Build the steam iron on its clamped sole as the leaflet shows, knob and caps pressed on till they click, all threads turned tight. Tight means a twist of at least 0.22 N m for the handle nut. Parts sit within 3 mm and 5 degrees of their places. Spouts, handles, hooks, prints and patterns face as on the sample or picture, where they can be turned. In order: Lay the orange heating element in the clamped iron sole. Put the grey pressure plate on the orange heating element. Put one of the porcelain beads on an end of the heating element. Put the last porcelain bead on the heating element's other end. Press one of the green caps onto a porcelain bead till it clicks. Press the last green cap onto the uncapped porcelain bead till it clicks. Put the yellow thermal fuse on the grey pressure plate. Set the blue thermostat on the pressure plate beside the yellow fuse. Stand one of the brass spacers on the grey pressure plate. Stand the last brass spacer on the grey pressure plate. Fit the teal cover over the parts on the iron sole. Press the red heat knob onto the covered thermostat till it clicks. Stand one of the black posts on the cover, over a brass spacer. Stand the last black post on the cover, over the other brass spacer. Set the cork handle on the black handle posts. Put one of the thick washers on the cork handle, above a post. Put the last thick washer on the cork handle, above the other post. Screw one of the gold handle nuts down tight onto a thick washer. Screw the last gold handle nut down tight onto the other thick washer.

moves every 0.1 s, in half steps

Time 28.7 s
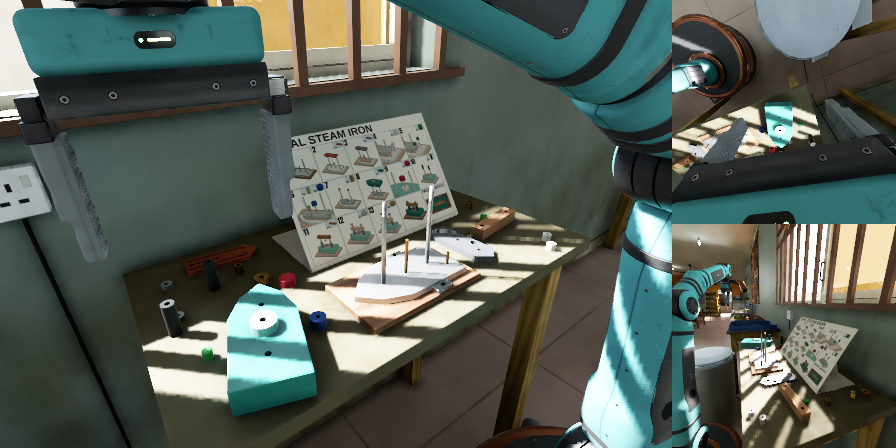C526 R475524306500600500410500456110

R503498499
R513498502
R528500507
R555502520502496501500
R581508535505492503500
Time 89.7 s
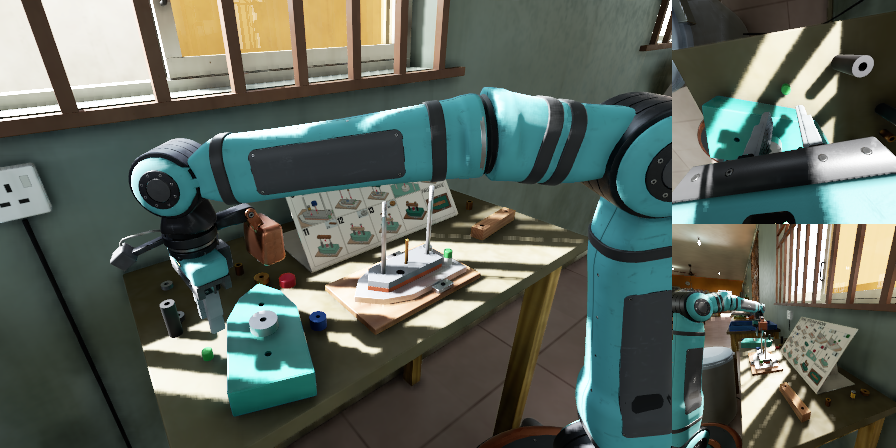C526 R446592360500600500437500577033

R478520495
R493508496
hold
R501500498
R501498498
hold
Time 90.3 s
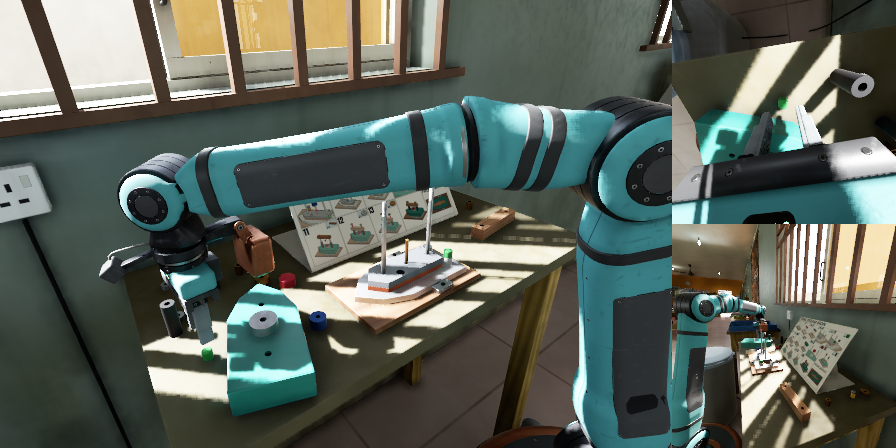C526 R442595359500600500437500577033

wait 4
R506496499
hold
hold
hold
R506518499
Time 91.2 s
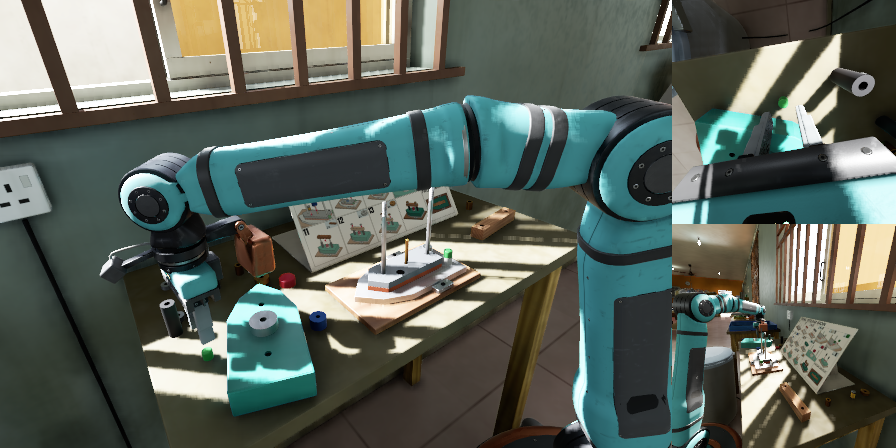C526 R443595359500600500437500577033

R507536498
R507546498
R504540498
R503534500
R503528500
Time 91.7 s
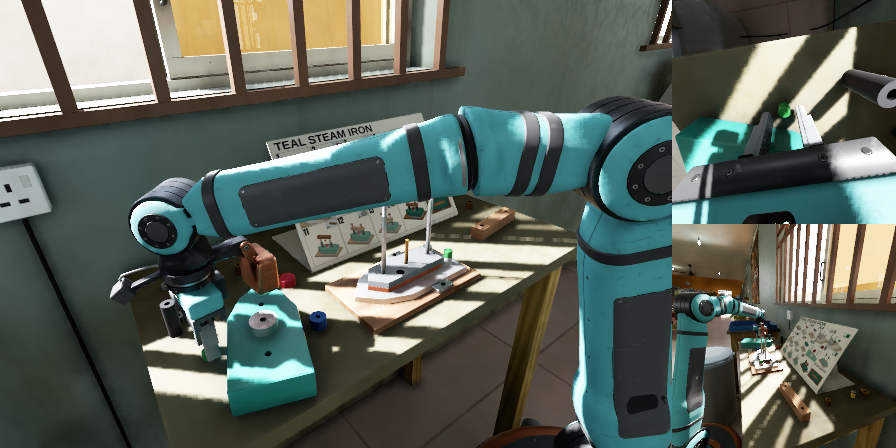C526 R443604359500600500437500577033

R503516500
hold
hold
hold
R501498498500498500467
hold
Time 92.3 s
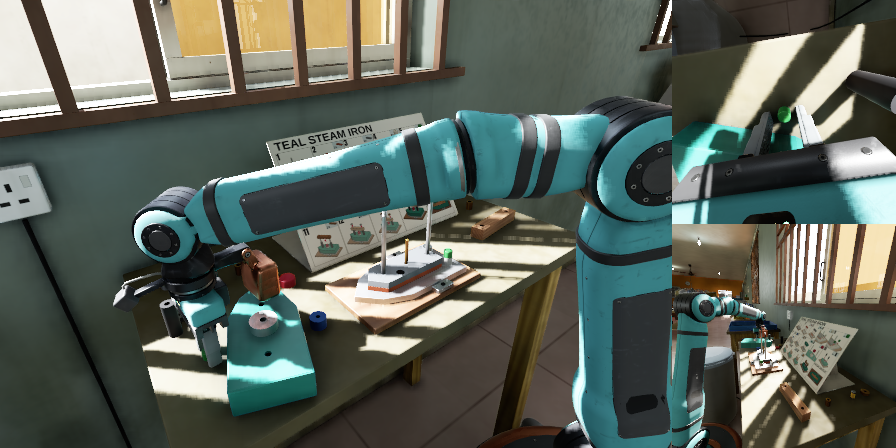C526 R443607359500600500436500577027

hold
hold
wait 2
R503470500
R506440502
R517408511
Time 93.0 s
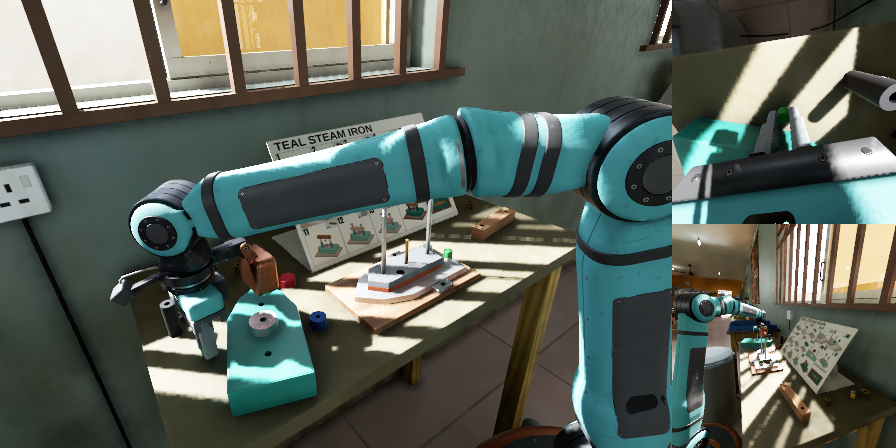C526 R443603360500600500436500577016

R529396524
R552398546
R575408566
R597428581500498500500
R607444590
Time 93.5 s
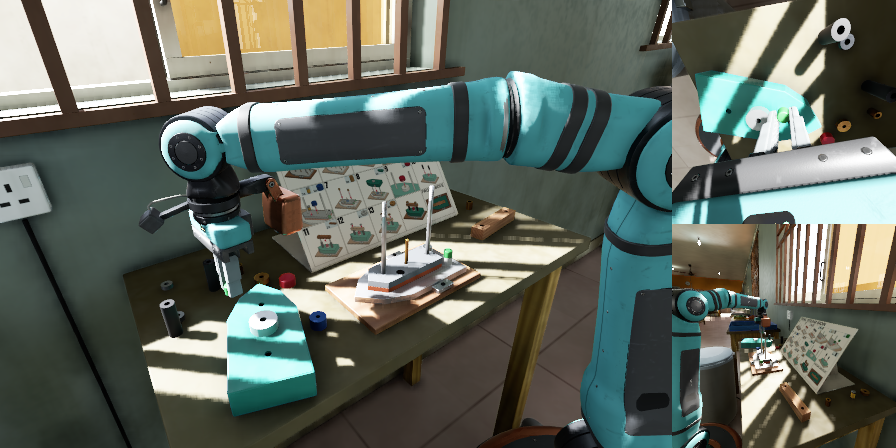C526 R456581371499600499436500576016

R613460593501498498500
R617468591503498500500
R619476591503496500500
R623480590
R624484590501496498500
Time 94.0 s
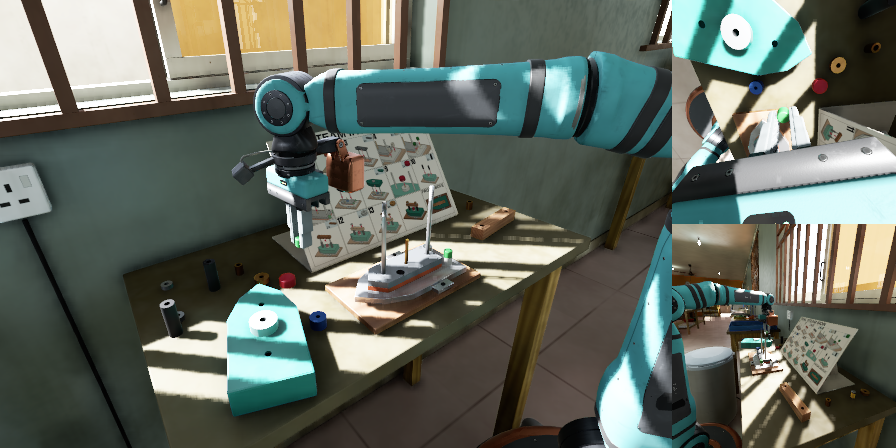C526 R483574393499600499434500575016

R624484586501496499500
R626486584
R630486580501498499500
R632486578501496499500
R633486574
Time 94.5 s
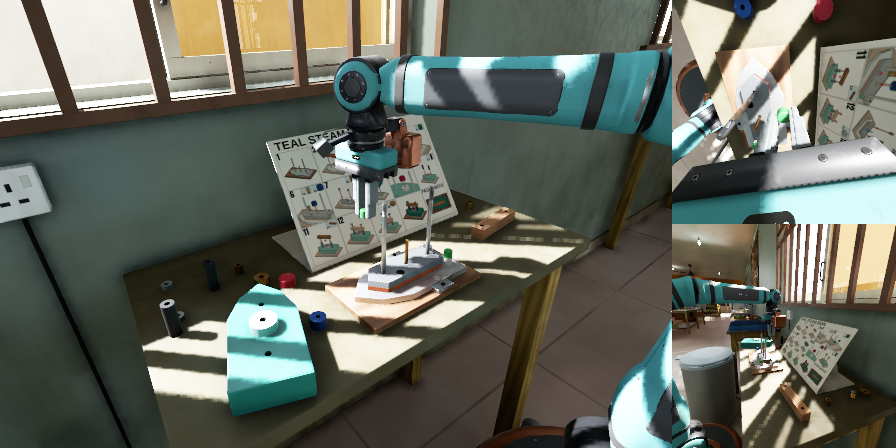C526 R512571412499600499432500573016

R632488566
R629494556503498497500
R611508540
R588526524
R555560509501498499500
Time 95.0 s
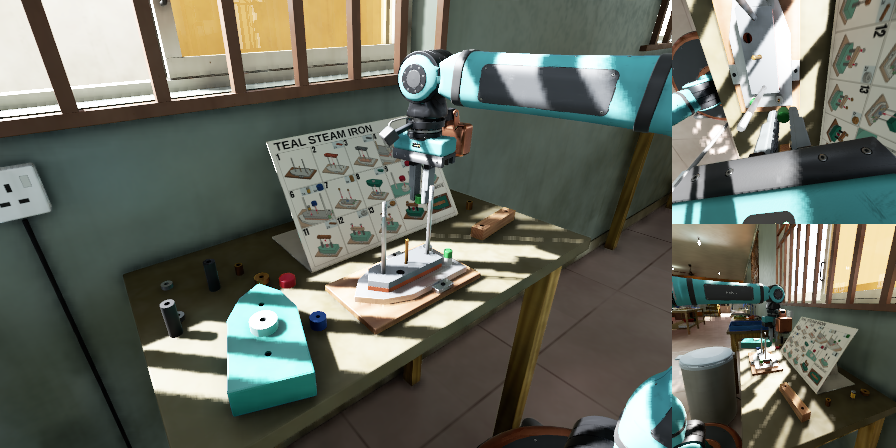C526 R539571424499600499430500572016

R534586499
R515590496
R508576497
R503552497
R501534499
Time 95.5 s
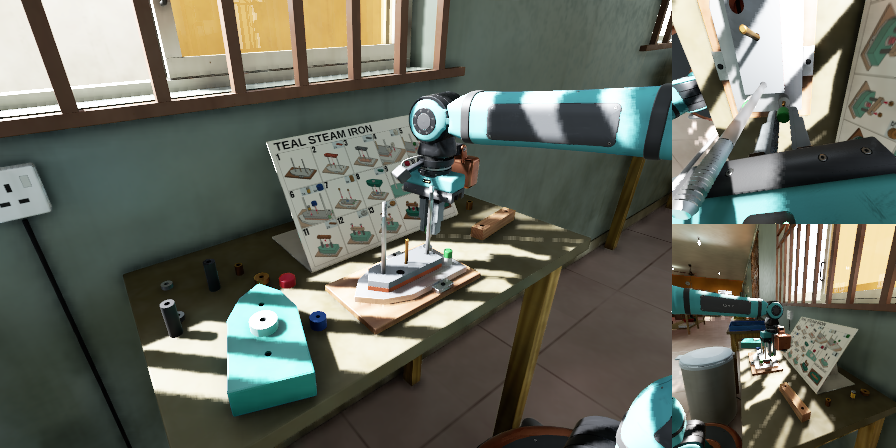C526 R544590424500600500430500571016

hold
R501504499
hold
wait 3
R499498499
hold
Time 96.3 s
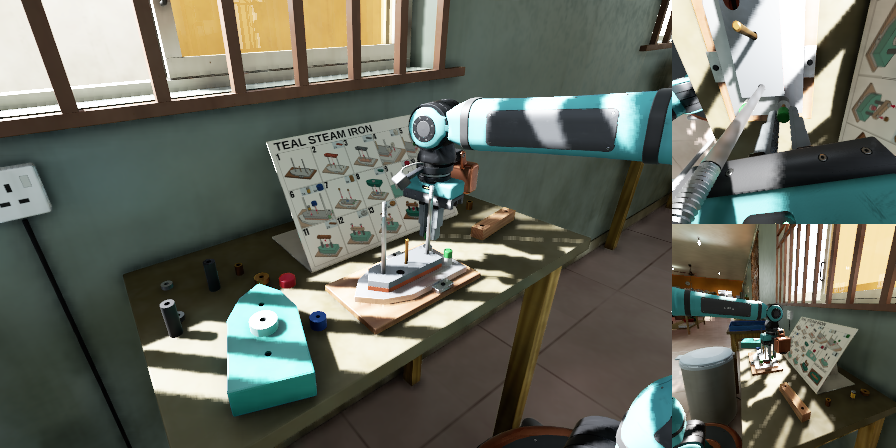C526 R544592424500600500430500571016

hold
hold
R501504496
R501512496
R501518496
R501522499
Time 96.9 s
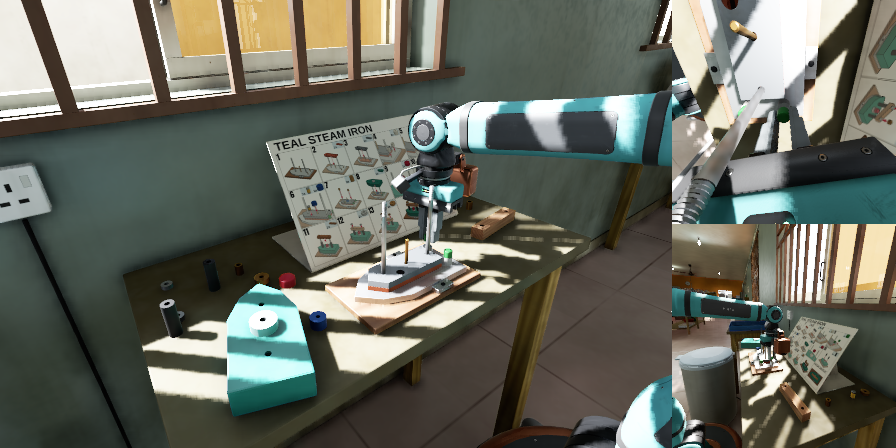C526 R544594424500600500430500571016

R501524499
R501526499
R501526499
R500534497
hold
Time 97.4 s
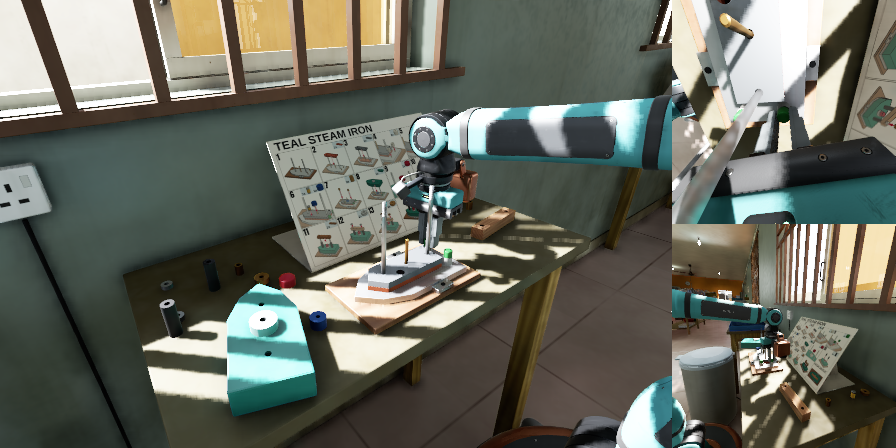C526 R544596424499600500430499571016

R500536497
hold
hold
R501520499
R501506499
R501500499
R503496497
R503494497
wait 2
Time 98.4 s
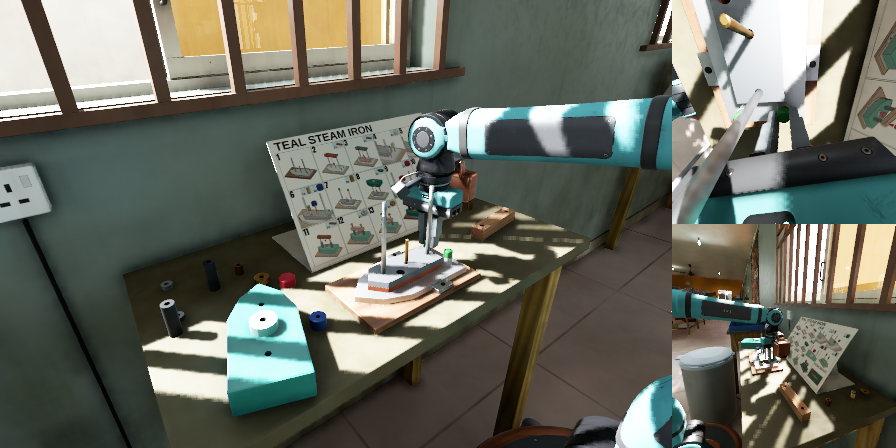C526 R544596424500600500430500571016

R503494497500500500512
hold
R501496499
hold
hold
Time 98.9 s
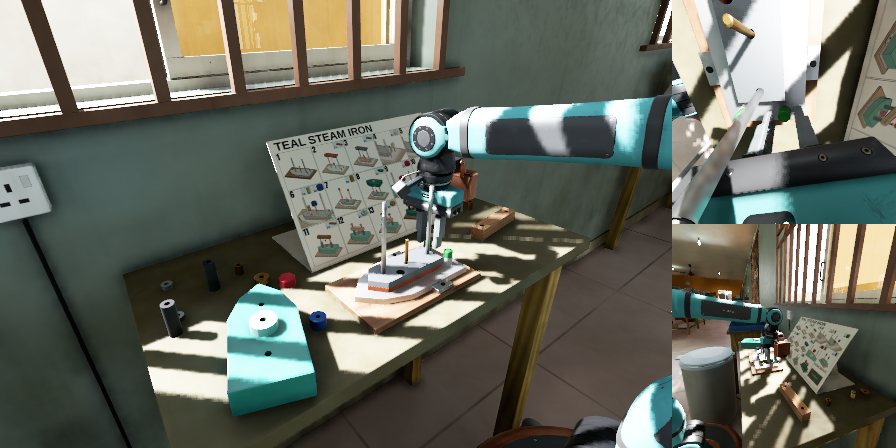C526 R544596424500600500430500571028

hold
R507476507500500500503
R517456520499504501500
R536444546496508504500
R555446570494514509500
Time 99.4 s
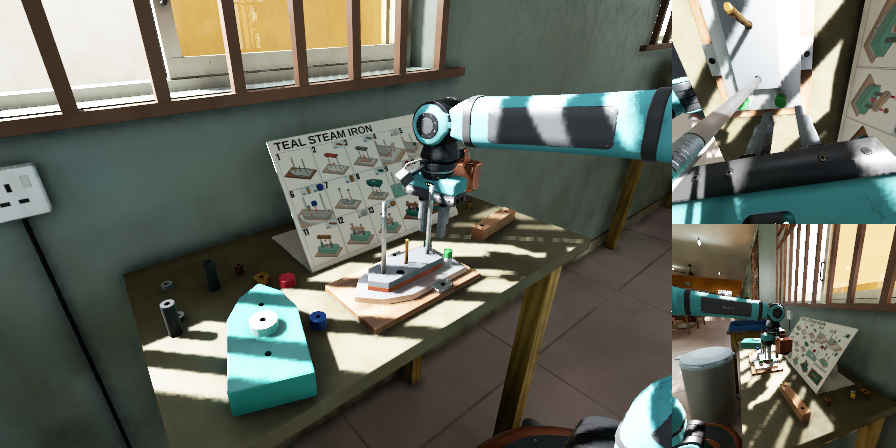C526 R547590427498600499431500573031

R571452591493518510500
R579460601493522510500
R584472605491526511500
R586482608491526511500
R584488609491528513500
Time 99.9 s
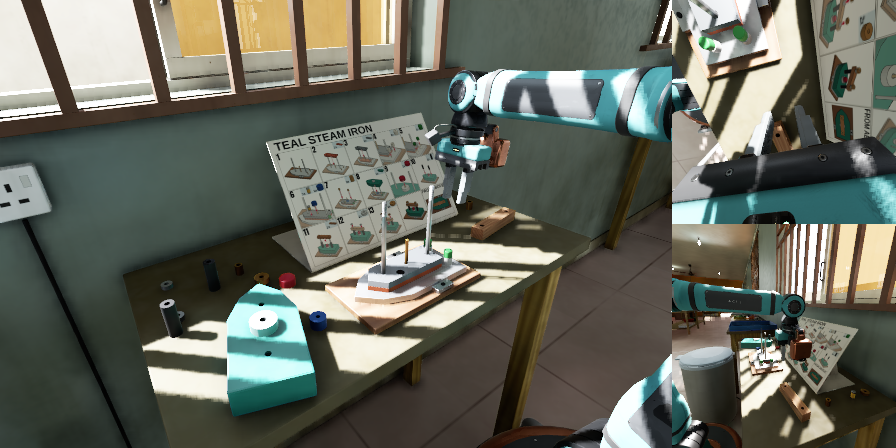C526 R564582451488599493446500584031

R581492610493528515500
R576500615494528515500
R568506620494528515500
R550512628492528516500
R529516633493528517500
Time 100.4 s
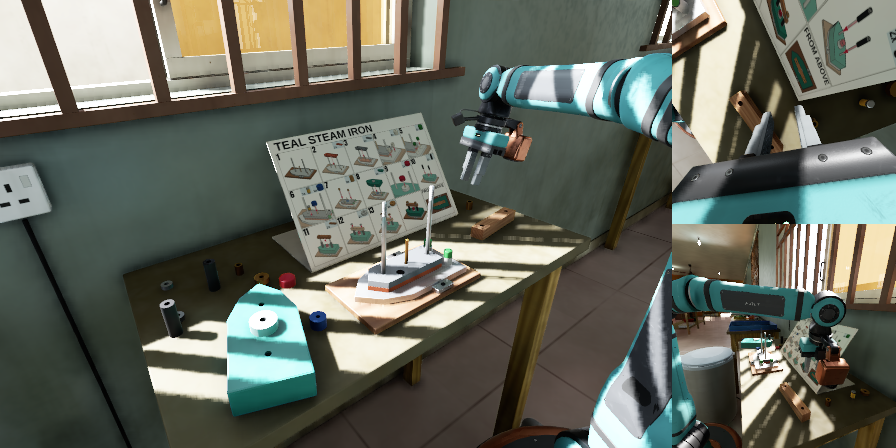C526 R581582478474596491466500594031

R500518634496524518500
R476520631497522516500
R459520619498518514500
R452522606500514510500
R458520573501508506500
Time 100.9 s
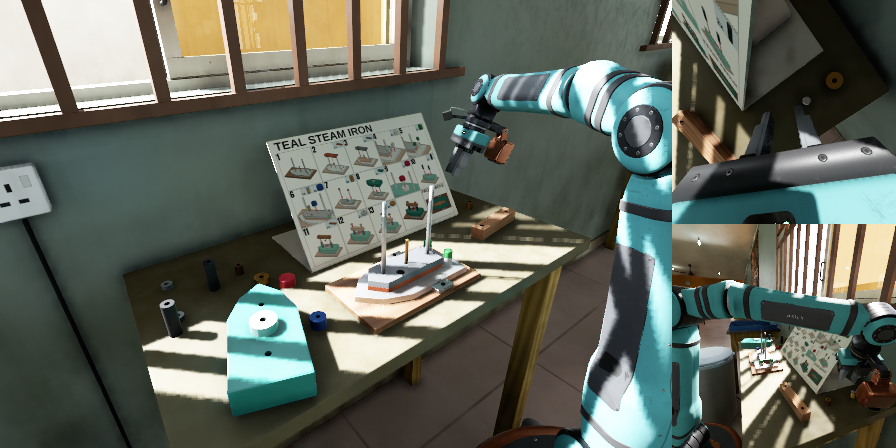C526 R577586506462592492481500598031

R472518544
R485510518
R493506507
hold
hold
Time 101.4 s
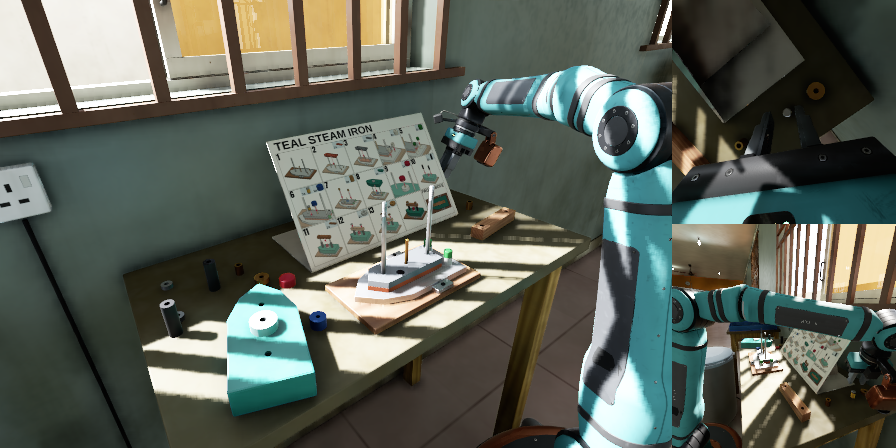C526 R572590515460591494483500599031

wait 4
R498496498
hold
hold
R499498496
hold
hold
R498518498
R498538500
R498548500
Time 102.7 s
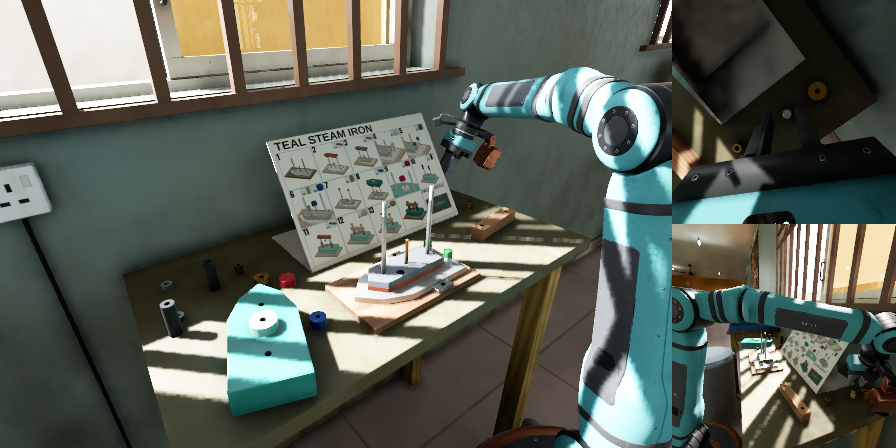C526 R572593515460591494483500599031

R498542500
R498536498
R498530498
R499518496
hold
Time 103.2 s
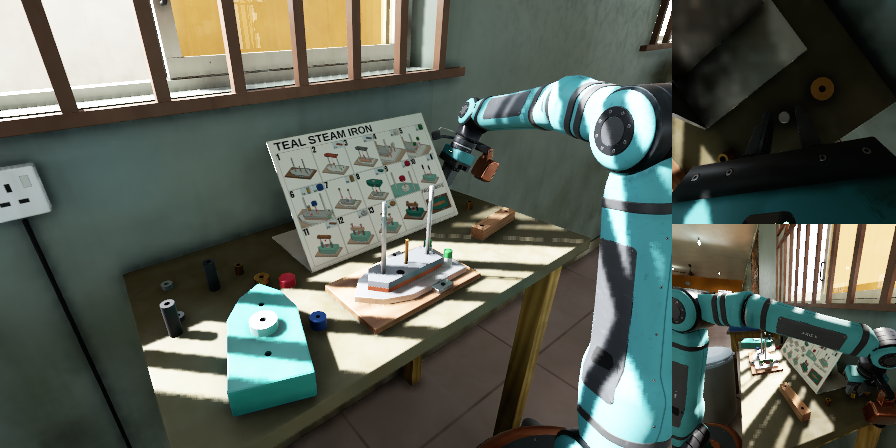C526 R572602515460591493483500599031

hold
R500496498
hold
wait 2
R498498498500500500496
hold
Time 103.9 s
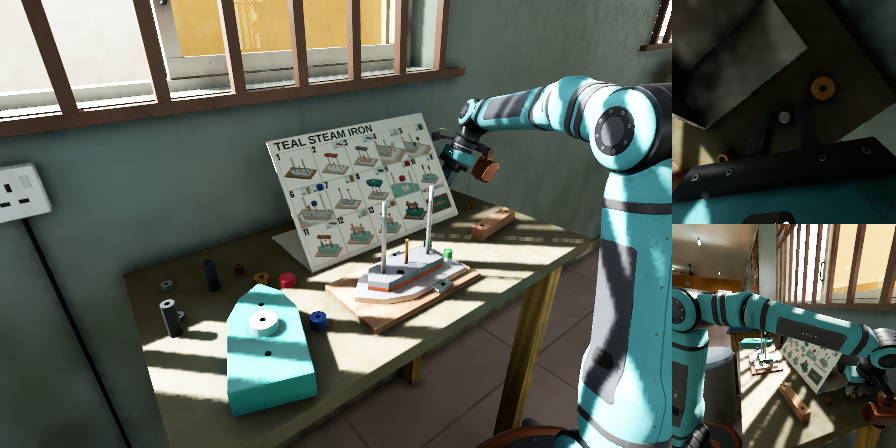C526 R572602515460591494483500599029

hold
R500496498500500500496
hold
R500496498500500500496
hold
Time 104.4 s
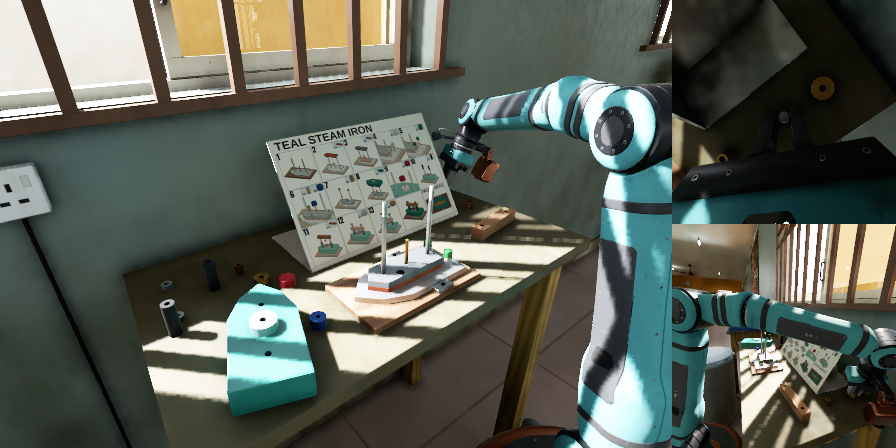C526 R572602515460591493483500599019

R498498498500500500496
hold
R498498498500500500496
hold
R500498498500500500496
hold
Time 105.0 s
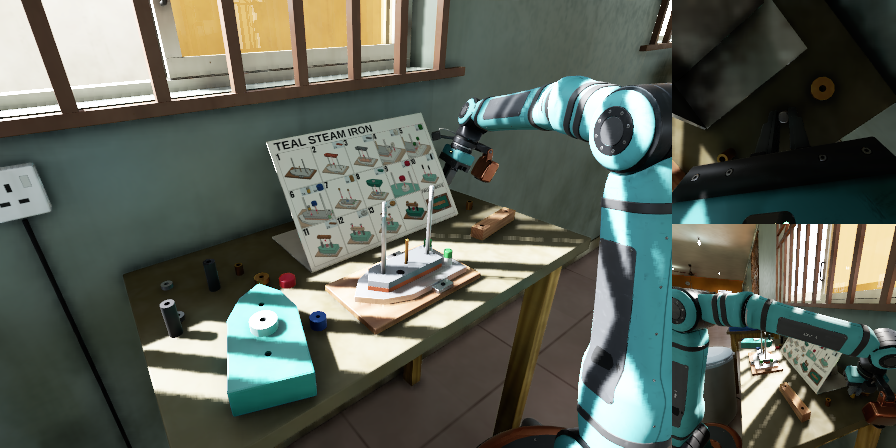C526 R572602515460591493483500599014

hold
R499470496
R499438496
R500398490
R501376482
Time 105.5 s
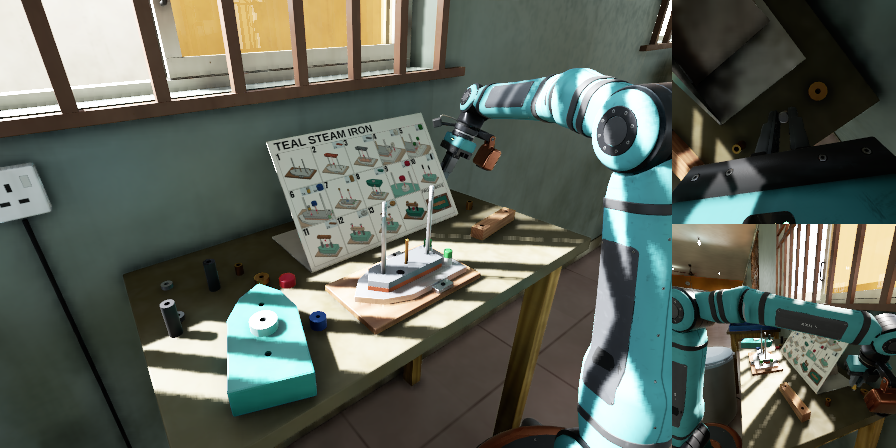C526 R572593515460591493483500599014

R504364466
R506362450
R510368427500502498500
R511382409500506498500
R512402387501508496500
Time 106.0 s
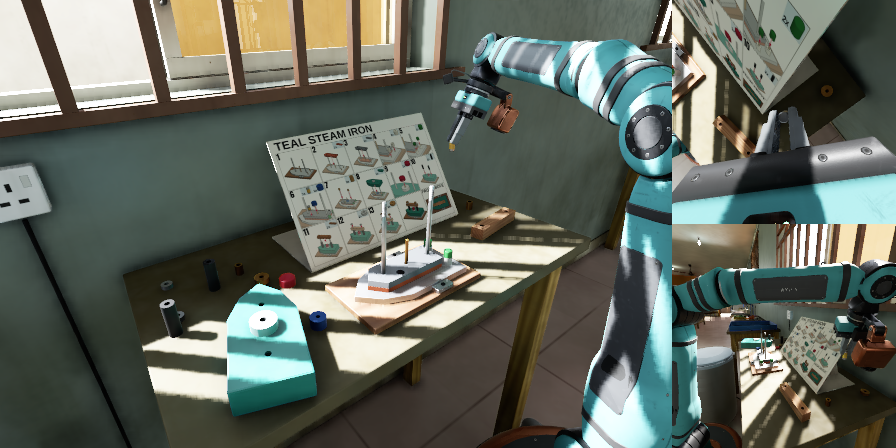C526 R574560500461592495486500599014

R513420375501510496500
R512442362501512494500
R511458356501514494500
R508474352501516492500
R502486350498516494500
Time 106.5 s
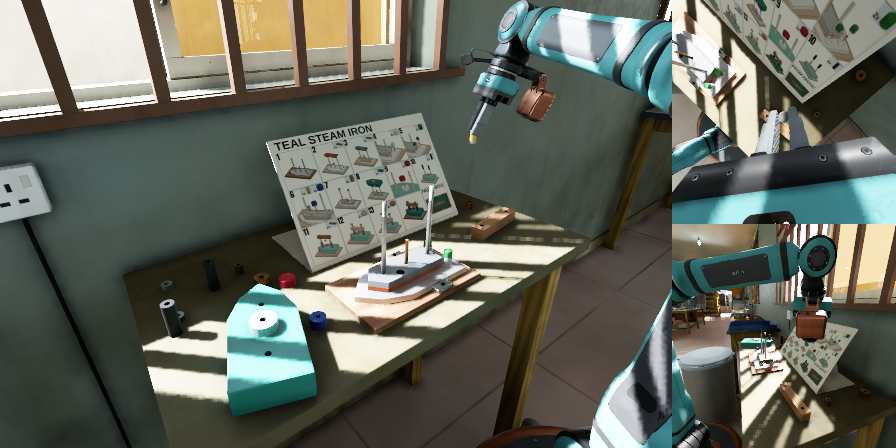C526 R576549467465594500497499600014

R496498350498516494500
R490508352498516496500
R482514354500518498500
R472520355500518500500
R458526361500516500500
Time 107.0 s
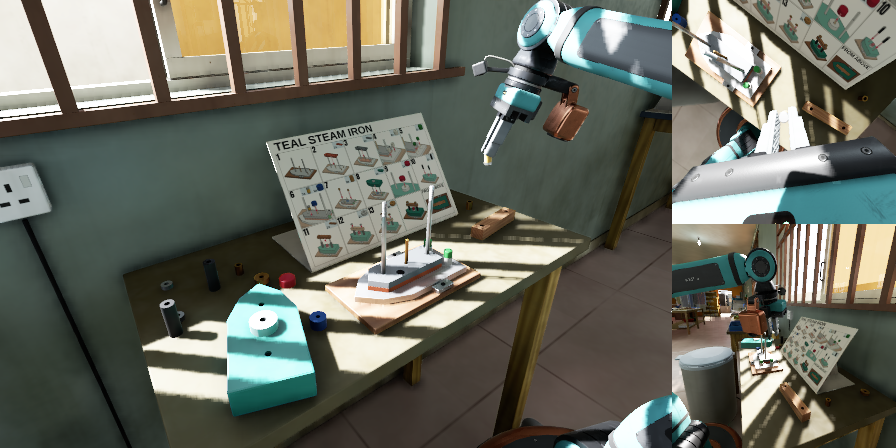C526 R572552433467594505512499599014

R446530367500516502500
R439532389501514504500
R434530407499514506500
R431530423499512506500
R423530437499510506500
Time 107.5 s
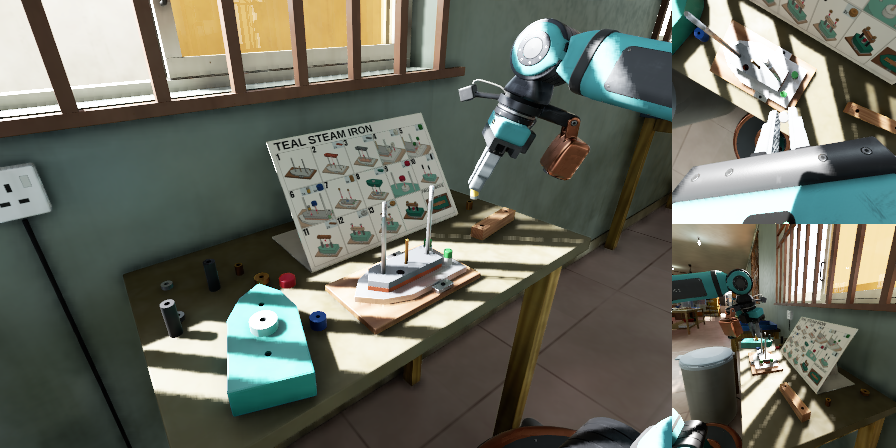C526 R557560409466594509524499597014

R419530443499508506500
R412534452500508506500
R404542460500510506500
R396548465502510506500
R398562473502510506500
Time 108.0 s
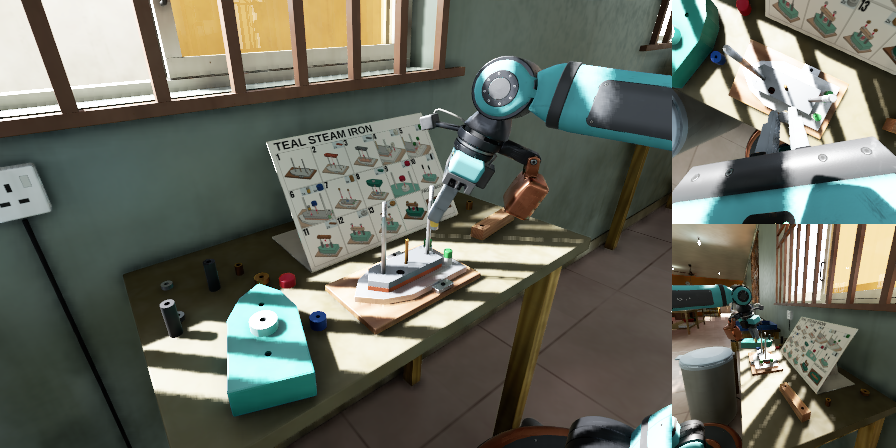C526 R536570399463592513532499595014

R403576479502508506500
R428582489
R457574494
R482554498
R493534498
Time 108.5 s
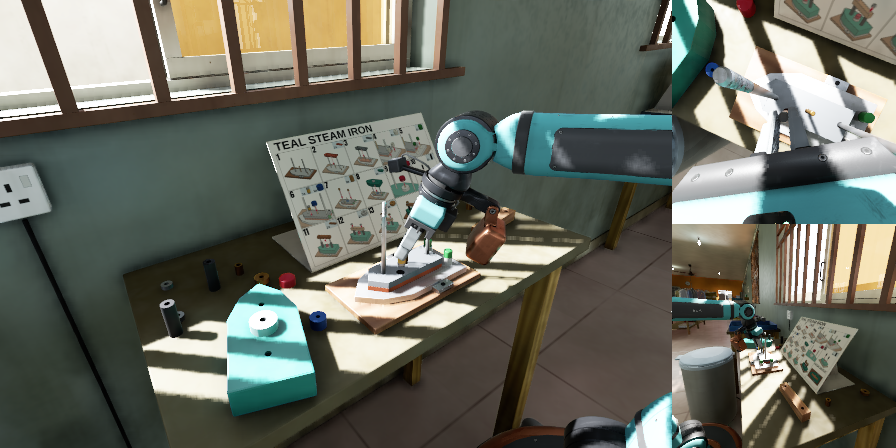C526 R524587397462591515535499594014

R497518499
hold
hold
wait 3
R503498501
hold
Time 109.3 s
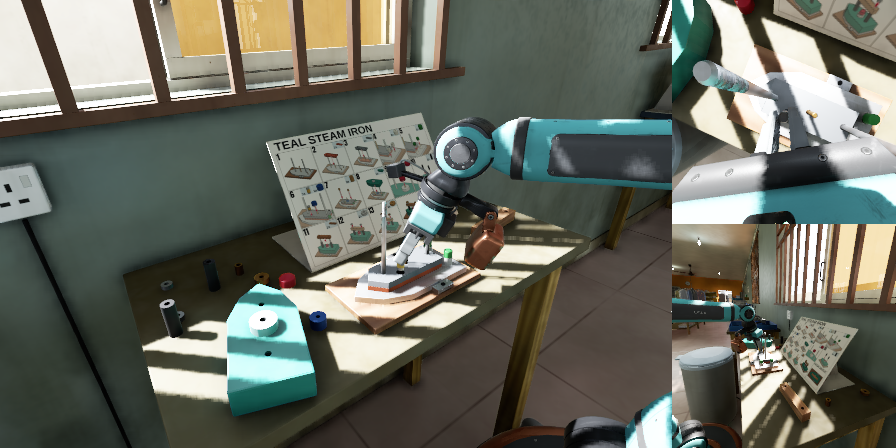C526 R524588397462591515535499594014

hold
hold
R499504498
R499510498
R499516498
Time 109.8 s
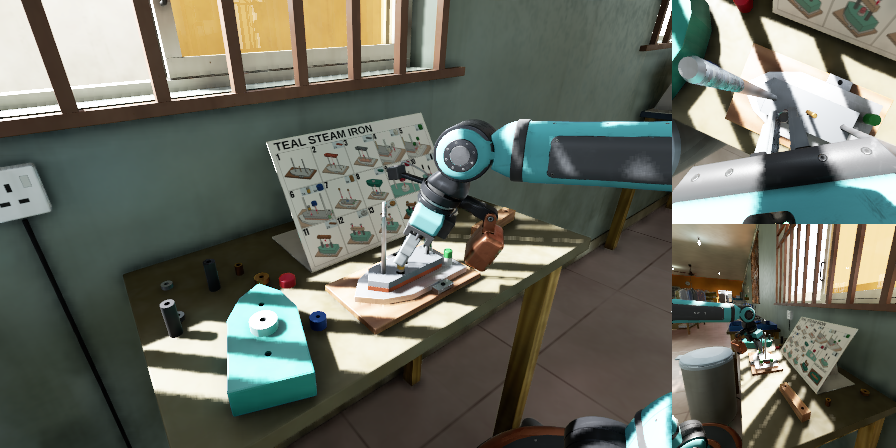C526 R524589397462591515535499594014

R500520500
R500520500
R502516499
R501508497
hold
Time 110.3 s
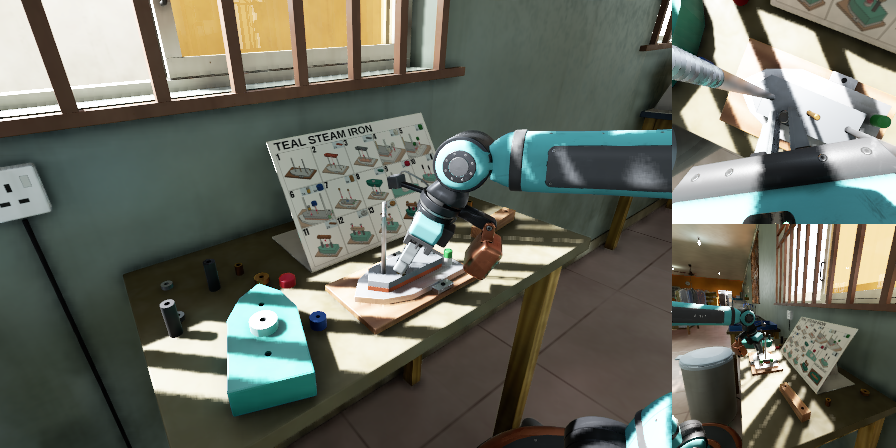C526 R524593397462591515535499594014

hold
hold
R500498500500500500512
hold
hold
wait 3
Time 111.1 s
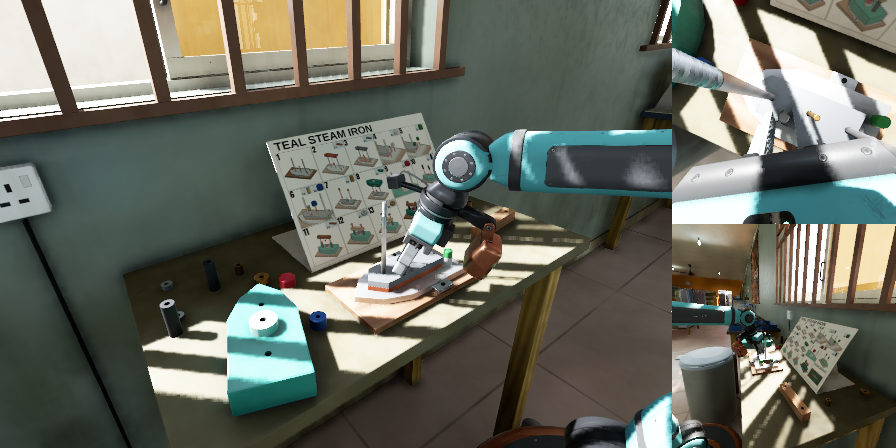C526 R524593397462591515535500594026

R500474494
R499450485499496498500
R496424461497482492500
R490416431495466485500
R472418408495452478500
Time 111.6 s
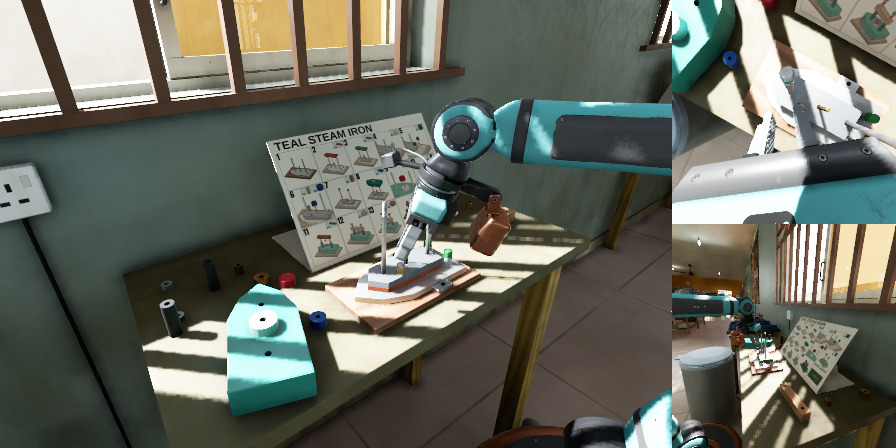C526 R523579389466594508521500598026

R453428398495444474500
R425442409498440474500
R406454427500436474500
R385466458502434476500
R377478483505436478500
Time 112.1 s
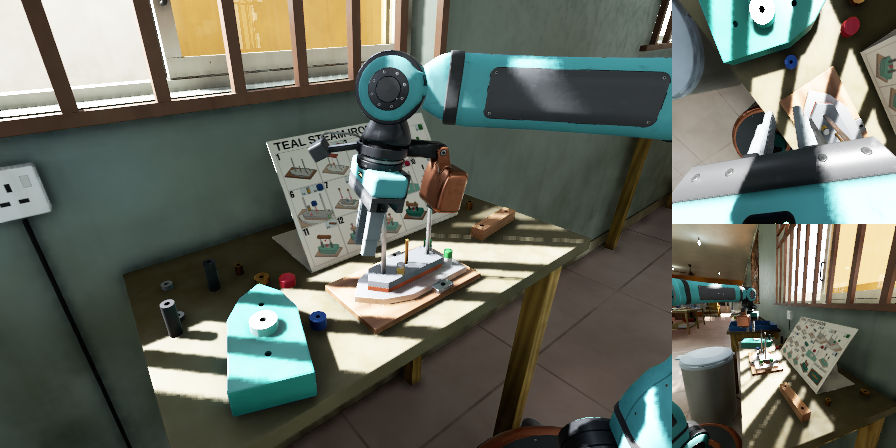C526 R506568373483599497477499597026

R390496505506444481500
R413518514505454485500
R441548515506462487500
R464578512506466489500
R481602507507474493500
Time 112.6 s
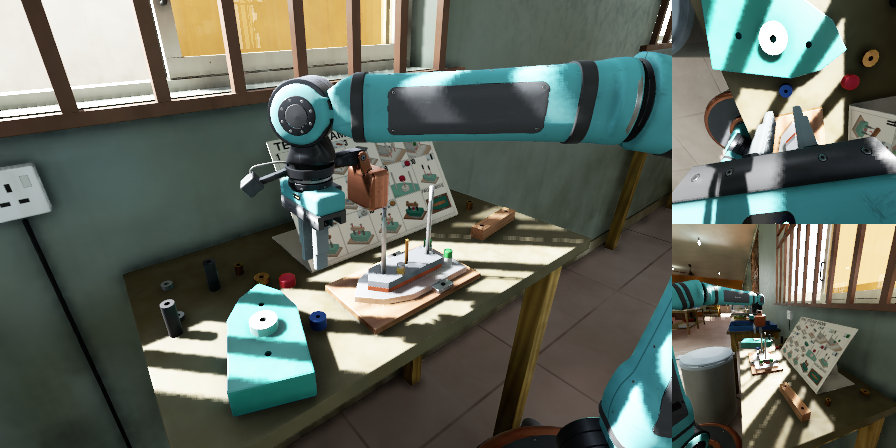C526 R486577376499600498441500581026

R494608505505482496500
R499588502
R503558500500496500500
R504528498
R503512500
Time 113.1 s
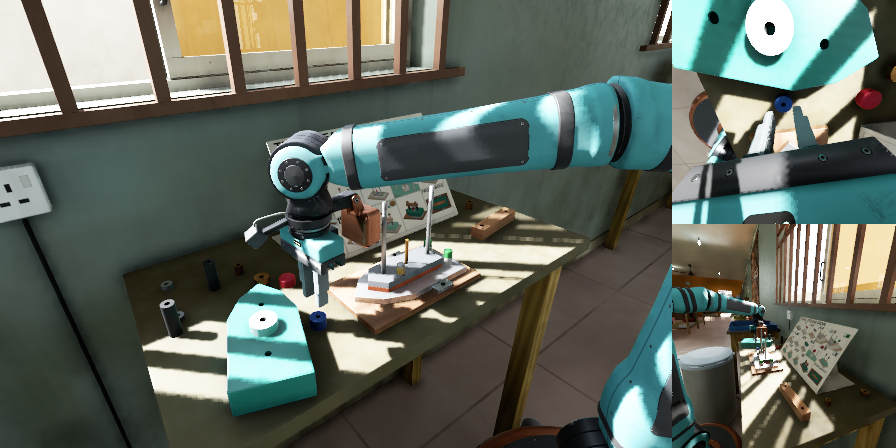C526 R486594376500600500436500577026

R501504498
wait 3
R503496500
hold
R506496499
R506496499
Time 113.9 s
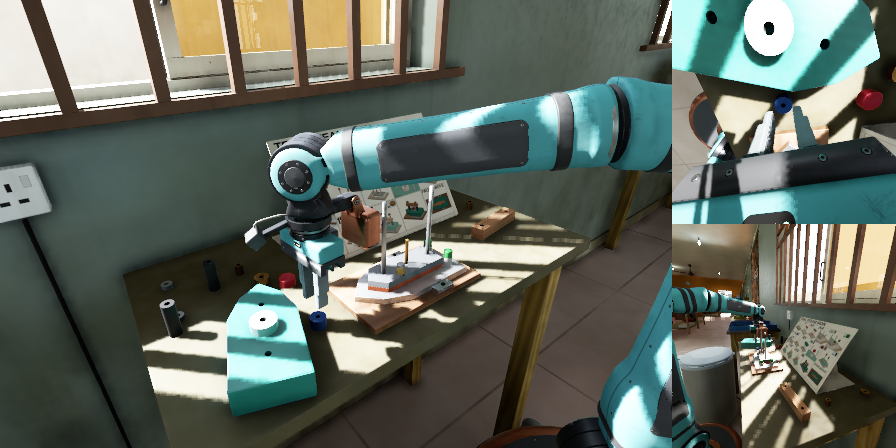C526 R486594376500600500436500577026

hold
hold
hold
R504504498500500500520
R506512499
R506516499
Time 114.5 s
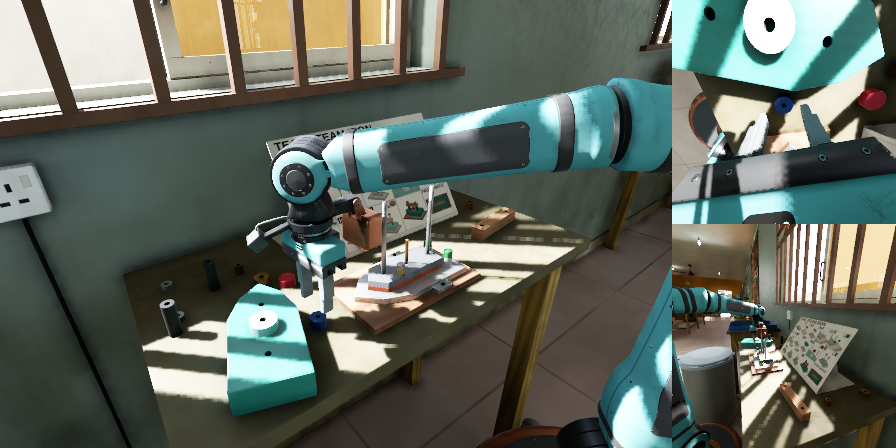C526 R486596376500600500436500577046

R506516499
R504516498
R503518500
R503522500
R503528500
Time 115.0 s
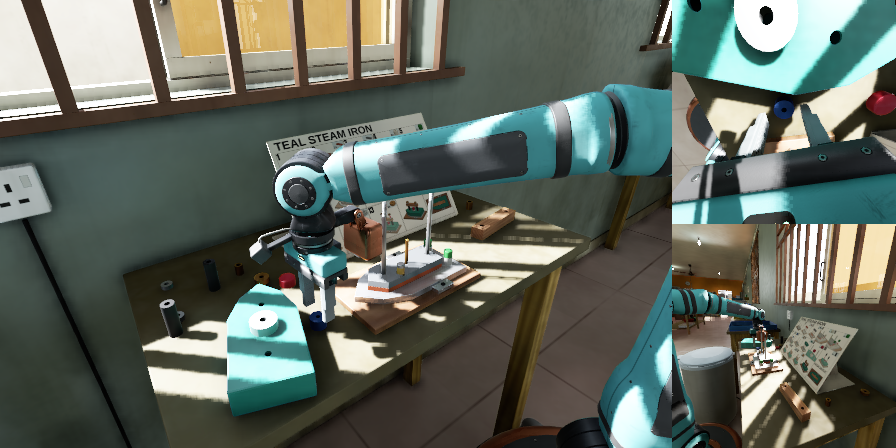C526 R487601376500600500436500577046

R501532498
R501530498
R504520498
hold
hold
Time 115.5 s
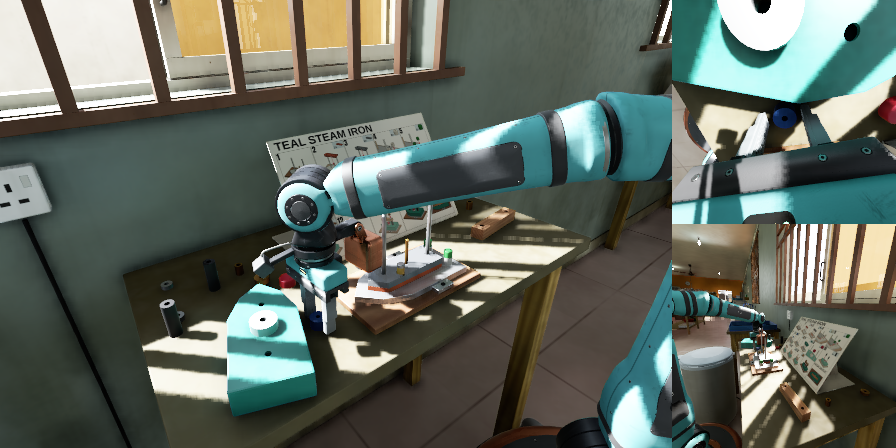C526 R487606376500600500436500577046

hold
R501496498502500501495
hold
R501498498500500500495
R503498500
R502498501500500500495
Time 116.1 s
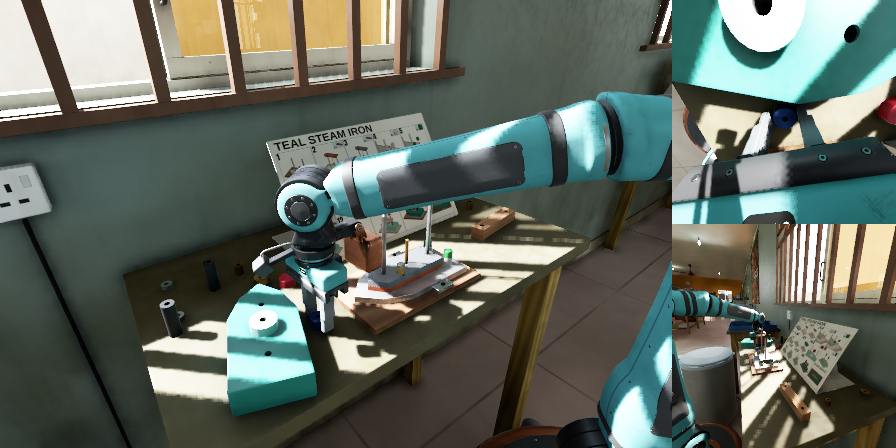C526 R487606376500600500436500577036

hold
R503496500500500500495
hold
R501498498500500500495
R501498498
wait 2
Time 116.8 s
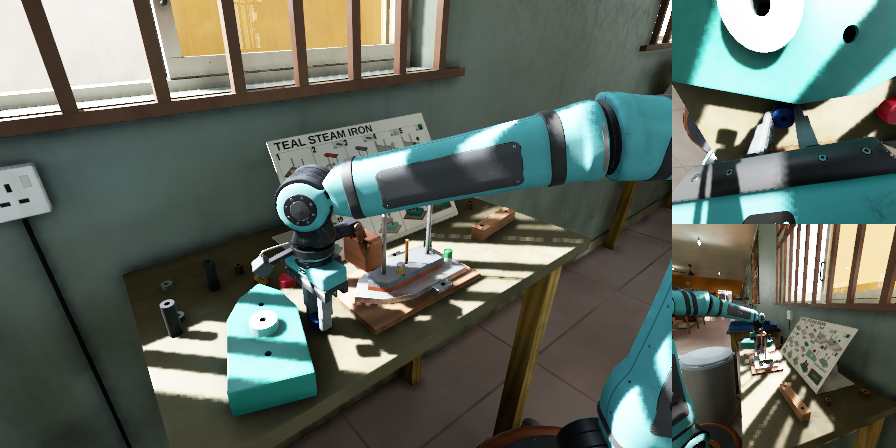C526 R487606376500600500436500577027

R503470500
R503438500
R499400504500498500500
R493378512500494500500
R486376530500488500500
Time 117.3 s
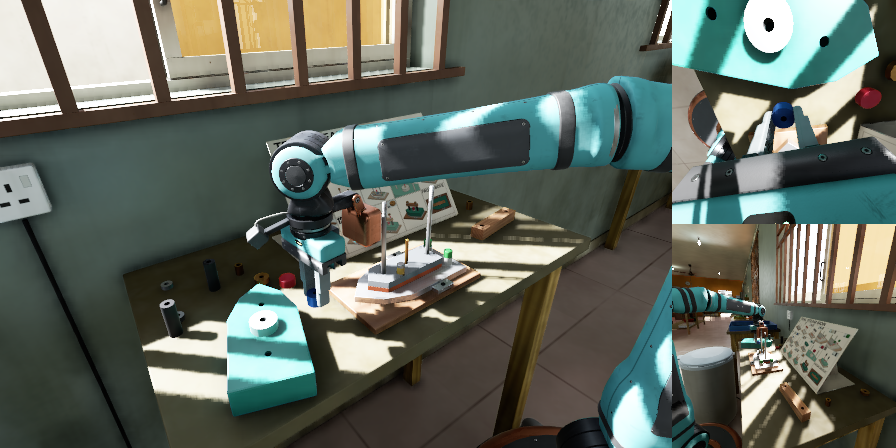C526 R486591377500600500435500576027

R481390550500484500500
R492412578500480500500
R510428603500476500500
R543438612501472501500
R576444607501472501500
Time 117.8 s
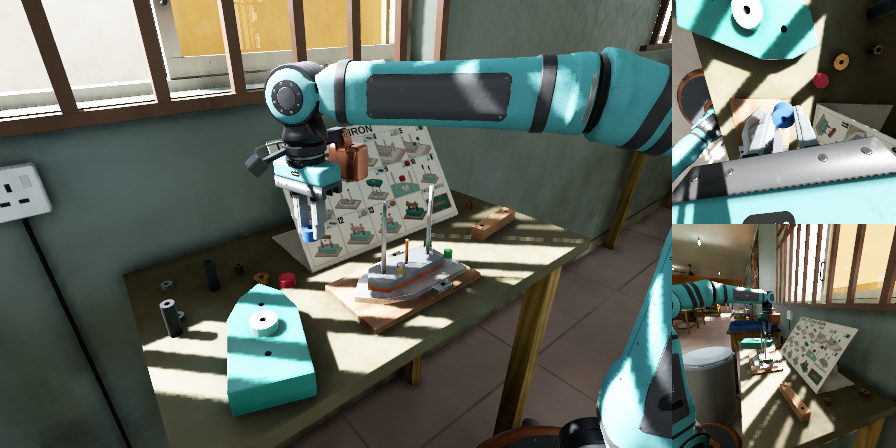C526 R485572393500600499425501566027

R607452585503470500500
R630464563502470499500
R642484531502470499500
R645504508502472499500
R629530489502478499500
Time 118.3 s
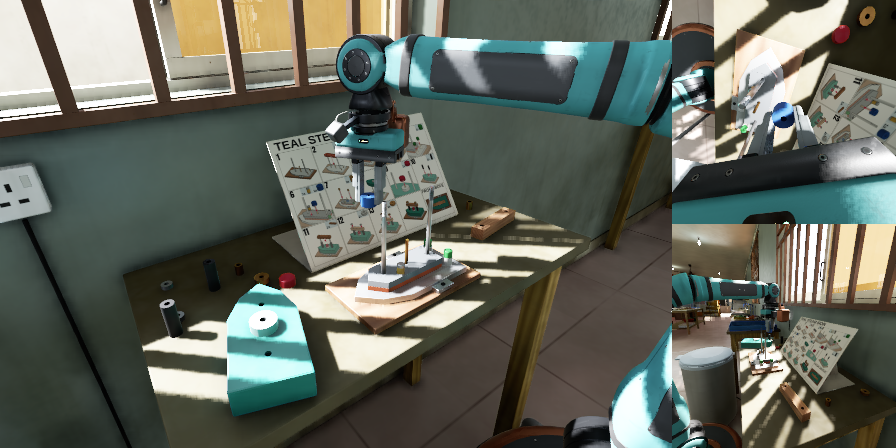C526 R514564408499600499410500544027

R602550481502482499500
R564562482502488499500
R536562487502492499500
R514548492
R505532496
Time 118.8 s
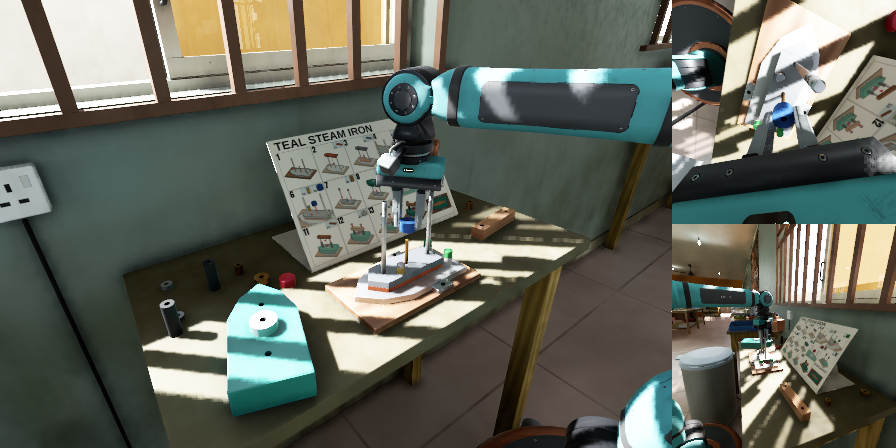C526 R529576406500600500406500535027

R501514497
hold
hold
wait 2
R501500497
hold
